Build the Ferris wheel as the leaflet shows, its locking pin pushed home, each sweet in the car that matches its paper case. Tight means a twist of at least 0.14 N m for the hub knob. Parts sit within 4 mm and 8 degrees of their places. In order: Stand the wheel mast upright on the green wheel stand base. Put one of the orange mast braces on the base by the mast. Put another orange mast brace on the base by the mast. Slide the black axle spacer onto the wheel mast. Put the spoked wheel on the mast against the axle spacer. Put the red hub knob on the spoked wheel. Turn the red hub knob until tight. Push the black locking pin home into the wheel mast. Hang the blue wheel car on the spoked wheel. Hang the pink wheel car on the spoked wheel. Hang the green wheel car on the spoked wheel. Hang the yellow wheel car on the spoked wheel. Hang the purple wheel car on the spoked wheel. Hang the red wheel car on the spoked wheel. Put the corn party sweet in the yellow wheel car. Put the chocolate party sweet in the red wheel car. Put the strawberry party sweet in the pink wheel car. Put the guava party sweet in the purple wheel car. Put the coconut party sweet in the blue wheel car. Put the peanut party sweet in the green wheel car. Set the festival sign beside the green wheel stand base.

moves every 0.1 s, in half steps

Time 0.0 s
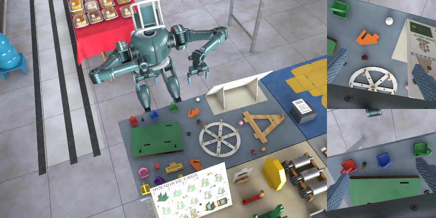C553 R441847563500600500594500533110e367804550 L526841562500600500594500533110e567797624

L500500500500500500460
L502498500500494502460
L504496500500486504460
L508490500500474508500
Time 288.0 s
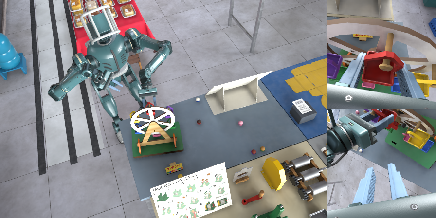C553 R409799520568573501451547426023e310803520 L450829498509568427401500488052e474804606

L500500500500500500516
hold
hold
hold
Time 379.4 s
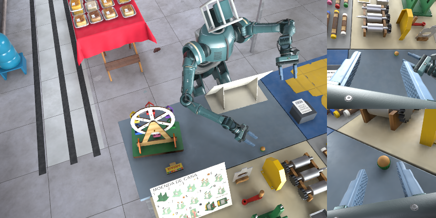C553 R613894473580545461457500410049e506860537 L653806524508568427401500490068e675796629

R536532479502494502500
R541538473502496502497
R540534477500496502500
R534526481
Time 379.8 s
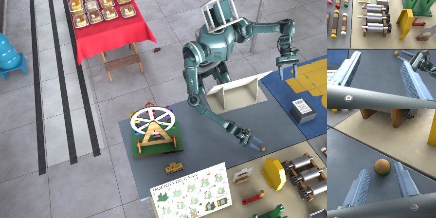C553 R621901468581546465460501408043e520862538 L653806524508568427401500490068e675795629

R526516483
R520514490500500500500
R512508494
R504504498
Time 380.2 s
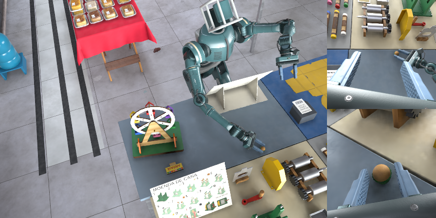C553 R625904466582546465461500408043e529863539 L653806524508568427401500490068e675795629

hold
R500500500500500500497
R500500500500500500496
hold
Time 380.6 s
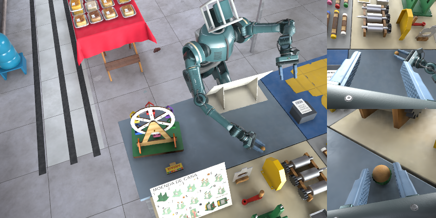C553 R625904466582546465461500408039e529863539 L653806524508568427401500490068e675796629

R500500500500500500497
hold
R500500500500500500497
R500500500
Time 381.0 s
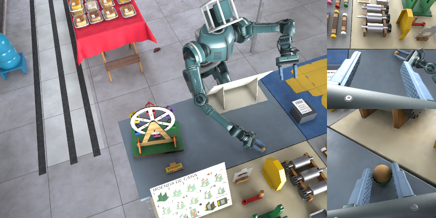C553 R625904466582546465461500408033e529863539 L653806524508568427401500490068e675796629

R500500500500500500497
hold
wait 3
R498486500
R496468498
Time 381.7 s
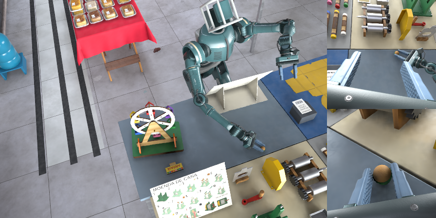C553 R625902466582546465461500408032e528862539 L653806524508568427401500490068e675796629

R482448494500502500500
R462440493
R426444484
R400454478
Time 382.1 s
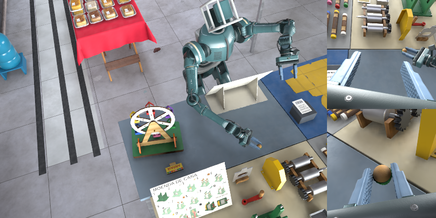C553 R617892464581546464460500408032e517858535 L653806524507568427401500490068e675796629

R383462477
R381464477
R391468476
R410472480
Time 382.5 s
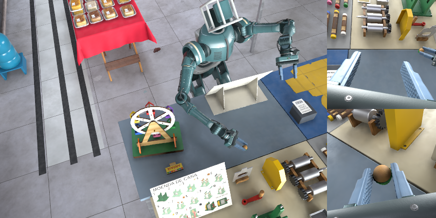C553 R591884459581546465460500408032e499855536 L653806524507568427401500490068e675796629

R436480487
R460488493
R482494496
hold
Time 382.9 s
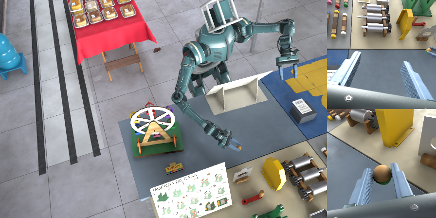C553 R583881457582546465460501408032e493853537 L653806524508568427401500490068e675796629

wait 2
B499501498
B498505494
R500500500 B496510488
B494515482
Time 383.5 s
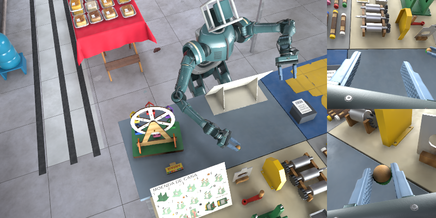C553 R581881458581546464459501409032e492853540 L652806524506568427400500491068e676795629

B491520476
B489524470
B488529465
B487532461
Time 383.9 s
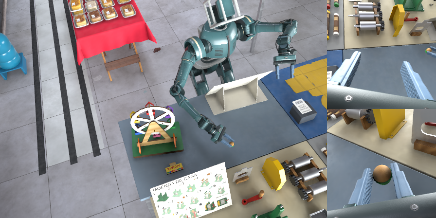C553 R572881465578546457451501413032e490853554 L647806525500568426400500499068e680795628

B486535458
B485537455
B484539453
B484539452
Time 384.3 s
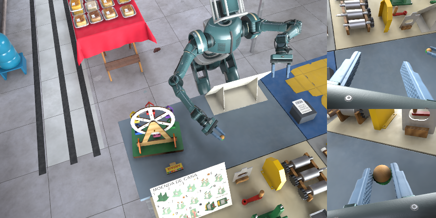C553 R558881479572546447440501420032e488853577 L641806528491568427401500512068e686795625

B484539452
B485538453
B485537455
B486535457
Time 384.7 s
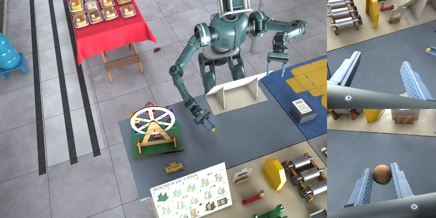C553 R546881494564546438430501429032e490853601 L634806532481568429403500526068e692795622

B487532461
B488528465
B490524470
B492520476
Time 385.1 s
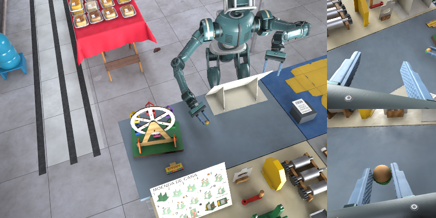C553 R538881507557546432423501436032e493853619 L630806535474568431407500536068e696795619

B494515482
B495510488
B498505494
hold
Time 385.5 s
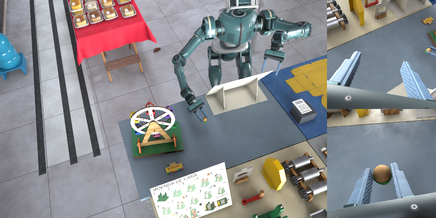C553 R535881512554546430421501439032e495853626 L628806537471568432408500539068e698795618

hold
hold
hold
hold
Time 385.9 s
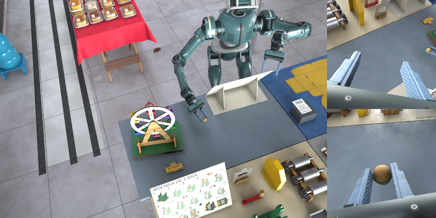C553 R535881512554546430421501439032e495853626 L628806536471568432408500539068e698796618

hold
R488496504498502500500
R474492509494506498500
R452486515490512496500
R436482519486516494500
